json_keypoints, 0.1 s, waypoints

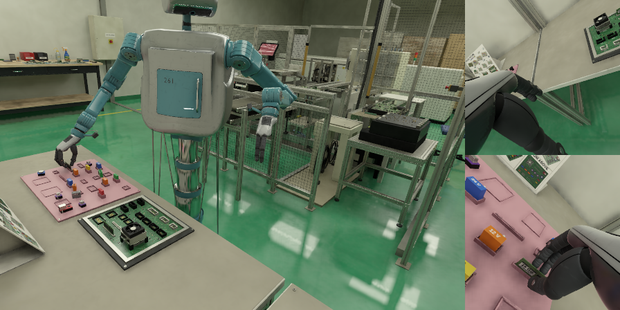R 206 -516 27, 4 -3 -100, 86 -52 5, 13, tips 15 33 124, 24 61 125, 6 61 125. L 257 376 229, 0 0 -100, -100 0 0, 96, tips 15 12 123, 21 -106 124, 4 -106 125. Base. Camera 1260 446 622, -91 -16 -38, -20 98 6
{"right": {"points": [200.4, -512.7, 147.2, 191.3, -507.4, 26.5, 219.9, -524.6, 28.2], "thumb": [15.3, 32.7, 124.1], "index": [23.9, 61.0, 125.1], "middle": [6.3, 61.1, 125.2]}, "left": {"points": [256.5, 376.5, 349.4, 198.5, 376.4, 229.4, 314.5, 376.3, 229.4], "thumb": [15.1, 12.0, 123.1], "index": [21.2, -105.6, 124.2], "middle": [4.1, -106.2, 125.3]}, "base": [0.0, 0.0, 0.000]}

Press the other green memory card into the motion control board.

{"right": {"points": [200.6, -512.9, 147.7, 191.9, -507.6, 27.0, 219.9, -524.8, 28.7], "thumb": [15.4, 33.6, 124.1], "index": [23.9, 60.0, 125.1], "middle": [6.6, 60.3, 125.2]}, "left": {"points": [256.0, 376.2, 349.5, 198.0, 376.1, 229.5, 314.0, 376.0, 229.5]}, "base": [0.4, 0.6, 0.000]}
